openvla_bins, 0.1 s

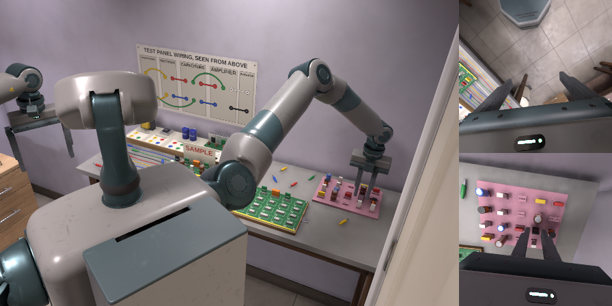R 489 151 1305, -2 86 51, 89 25 -37, 31. L -557 20 1084, -2 86 51, -80 30 -53, 128. Base. Camera 837, 2 -86 -51

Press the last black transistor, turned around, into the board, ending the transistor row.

128 129 128 128 128 128 61 128 128 128 128 128 128 255 128 128 128
